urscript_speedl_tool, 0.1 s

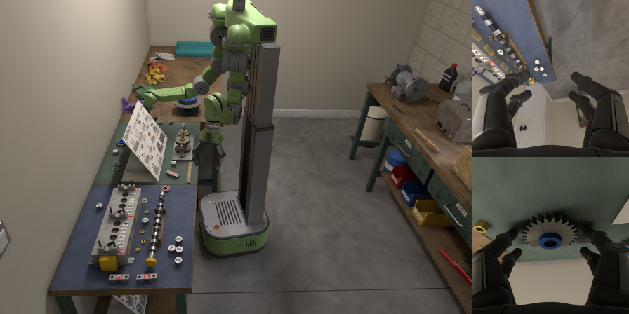R -577 1198 1955, -47 88 3, -8 0 -100, 103, tips 19 -60 147, 18 59 147, -18 60 146, -18 -59 147. L -76 892 1186, -9 93 -37, 97 0 -26, 64, tips 18 40 146, 18 -40 147, -18 -40 146, -18 40 147. Base. Camera 2023, 3 58 81, 100 -5 0

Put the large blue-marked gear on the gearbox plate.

speedl(in_tool([0.000, 0.000, 0.000, 0.00, 0.00, 0.00]), a=5) # right
rq_move(48) # right
set_thumb([0.000, 0.020, 0.000]) # right
set_index([0.000, -0.011, 0.000]) # right
set_middle([0.000, -0.021, 0.000]) # right
set_ring([0.000, 0.016, 0.000]) # right
speedl(in_tool([0.000, 0.000, 0.000, 0.00, 0.00, 0.00]), a=5) # left
rq_move(126) # left
set_thumb([0.000, 0.000, 0.000]) # left
set_index([0.000, 0.000, 0.000]) # left
set_middle([0.000, 0.000, 0.000]) # left
set_ring([0.000, 0.000, 0.000]) # left
set_base([0.000, 0.000, 0.00])
